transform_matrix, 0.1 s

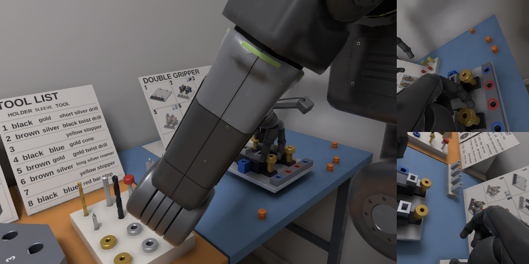R 535 -136 152, 0 0 -100, 25 97 0, 21, tips 15 22 124, 15 73 125, 6 44 74, -10 40 66, -22 39 60. L 325 -8 97, 1 -1 -100, -53 85 -1, 5, tips 0 -32 124, 30 -60 126, 7 -45 70, -10 -42 62, -21 -40 56. Base. Camera -187 456 425, 84 -42 -36, -46 -88 -4
right matrix: -0.968 0.251 -0.001 0.535 0.251 0.968 -0.004 -0.136 0.000 -0.004 -1.000 0.152; gripper: 0.021; thumb: 0.015 0.022 0.124; index: 0.015 0.073 0.125; middle: 0.006 0.044 0.074; ring: -0.010 0.040 0.066; little: -0.022 0.039 0.060
left matrix: -0.849 -0.529 0.014 0.325 -0.529 0.849 -0.007 -0.008 -0.008 -0.013 -1.000 0.097; gripper: 0.005; thumb: 0.000 -0.032 0.124; index: 0.030 -0.060 0.126; middle: 0.007 -0.045 0.070; ring: -0.010 -0.042 0.062; little: -0.021 -0.040 0.056
base: 0.000 0.000 0.000

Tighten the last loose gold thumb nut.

right matrix: -0.968 0.251 -0.002 0.536 0.251 0.968 -0.004 -0.137 0.001 -0.004 -1.000 0.152; index: 0.015 0.072 0.125; little: -0.021 0.039 0.060
left matrix: -0.849 -0.528 0.014 0.326 -0.528 0.849 -0.007 -0.008 -0.008 -0.013 -1.000 0.096; gripper: 0.011; thumb: 0.003 -0.027 0.124; index: 0.027 -0.066 0.126; middle: 0.007 -0.045 0.069
